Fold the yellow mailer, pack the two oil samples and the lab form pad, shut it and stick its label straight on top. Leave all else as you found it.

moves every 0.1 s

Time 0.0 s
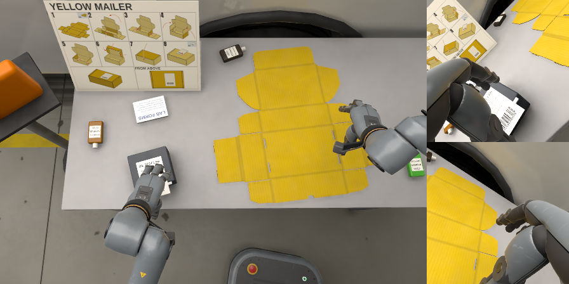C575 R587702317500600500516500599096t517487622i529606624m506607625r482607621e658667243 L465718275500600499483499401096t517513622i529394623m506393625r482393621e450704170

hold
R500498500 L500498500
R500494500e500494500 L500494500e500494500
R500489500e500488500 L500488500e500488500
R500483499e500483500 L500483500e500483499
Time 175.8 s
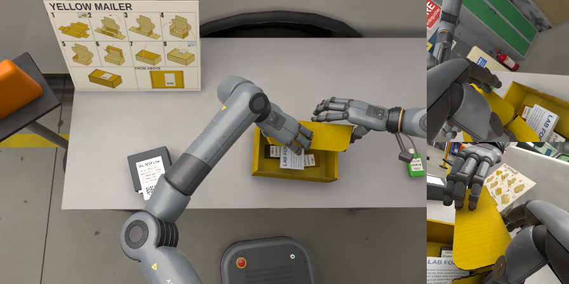C575 R580706318459591495419466548096t518488622i529606623m506607625r482607621e680658248 L547707308530595504419523554085t518505624i528405626m506400625r483401621e468667249

R499522473501485509500t500502501 L499531473507506508500t499490502i500504500m500503500
R498523477500484506500 L499531478506505507500t499489502
R497523482500484504500 L500530484505504507500t498490501i500502500m500502500r500504501
R497523485500485502500t500503501 L501528489505503506500t498490501i500502500m500502500r500504501e497503495
R497519489500487497500 L501524493504502503500t498490500i500503500m500503500r500504501
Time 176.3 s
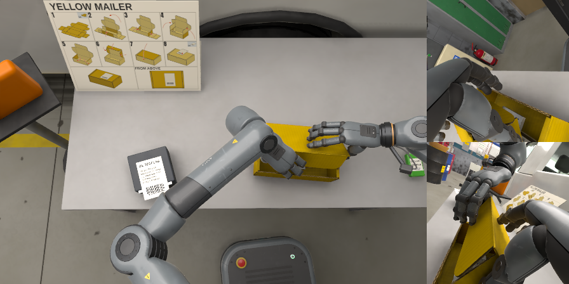C575 R580717306452587485413457525096t518486622i529607623m506607625r482607621e678670245 L545723297519597513422507563073t520496626i528409626m506404625r483403621e463670242

R497514491500488491500t499504501 L501520496503501501500t497490500i500504500m500503500
R497511493500489487500i500497501 L501514498503502505500t497490500i500505500m500503500
R498509493500492486500t498505501 L501507498503503509500t497491500m500503500
R500511490502500489500 L496496494503503507500t497497500i500499500m500501500r500502500
R501514486503508492500i500497501 L490487489t496508499i501491500m500496500r500499500
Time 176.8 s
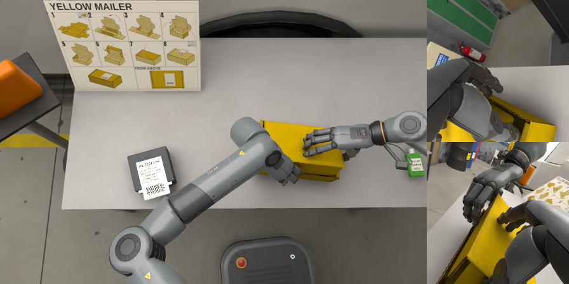C575 R580721304470594482405472515096t516488622i529608623m506607625r482607621e676665250 L544729294513598518425498566061t521489626i527415626m506408625r483404621e462671240

R501514486502508491500i500496502 L486484486t496515498i501487499m500493500r500497500
R501510490501505488500 L485486486t497516498
R499508494500502486500t501499500i500496501 L490493492499500501500t499511498
R499507497499500485500t501497500i500497501m500497501 Lt500504499
R499505498499499485500
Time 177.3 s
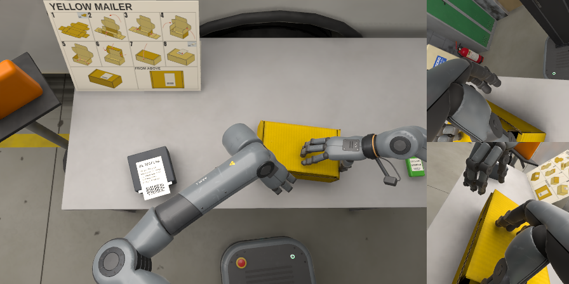C575 R580727299489598485403492524096t517489622i529601625m506609624r482607621e677658253 L538724288511598518425496566088t517506624i528402625m506401625r483401621e456668236

R499504499499499486500i500504499 Lt500499500
R500504499499500489500t500499500i501505498m500496501
R502504500500500492500m500495501
R502504500500500494500
R503506501499500495500m500494501
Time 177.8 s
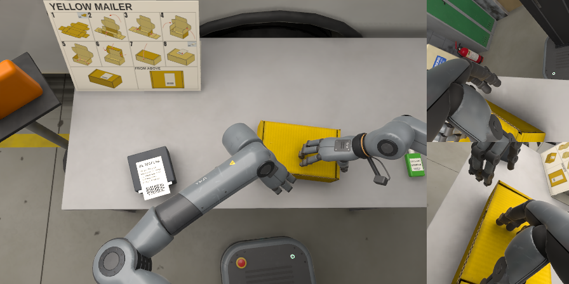C575 R580728299506599486403509523096t517487622i529606623m506610624r482607621e673653259 L538724288511598518425496566087t517505624i528402625m506401625r483401621e456668236

R504507501m500493501
Rm500492502
hold
R503507501498501497500m500491503
Rm500490503
Rm500489503
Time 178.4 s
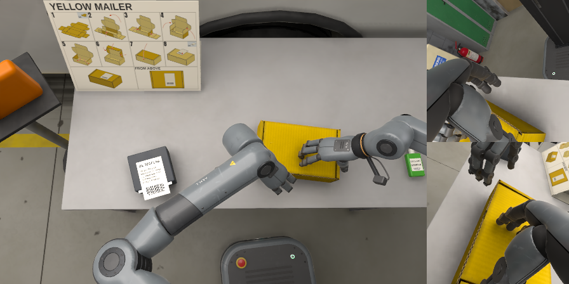C575 R580728299506599486403509523096t517487622i529606623m506610623r482607621e672653259 L538724288511598518425496566087t517505624i528402625m506401625r483401621e456668236

Rm500489503
Rm500489503
Rm500488503
hold
Rm500488503
hold
Rm500487503
hold
Rm500487503
hold
Rm500486503
hold
hold
hold
Rm500486502
Rm500485502
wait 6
Rm500486503
hold
hold
hold
hold
Rm500486502
hold
hold
hold
hold
hold
Rm500487502
hold
hold
R504502498498501497500 L493500500501493497500t500496500i500504500m500504500r500505500
